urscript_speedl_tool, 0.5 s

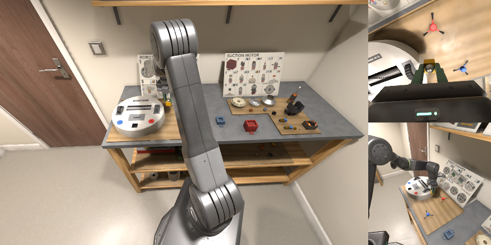R -92 554 700, 0 100 0, 97 0 -24, 29. Base. Camera 683, 0 73 68, 100 0 0

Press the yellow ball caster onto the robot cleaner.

speedl(in_tool([-0.179, -0.126, -0.038, 0.01, 0.01, -0.25]), a=5)
rq_move(254)
set_base([0.000, 0.000, 0.000])
